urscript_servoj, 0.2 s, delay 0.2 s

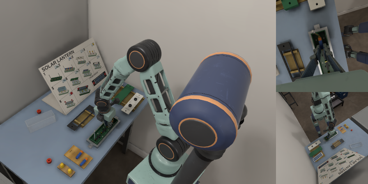R joints 0 32 8 126 -42 27 -57, 418 -18 34, 4 -22 -97, -98 -21 1, 12. Torso joints 359. Base. Camera -92 490 1025, 41 -59 -70, -72 -68 15
servoj([0.0042, 0.5658, 0.1382, 2.2075, -0.7277, 0.4635, -1.0020])
rq_move(233)
set_torso([0.359])
set_base([0.000, 0.000, 0.0000])

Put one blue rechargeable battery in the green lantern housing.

servoj([0.0162, 0.5678, 0.1449, 2.2070, -0.7212, 0.4590, -1.0140])
rq_move(205)
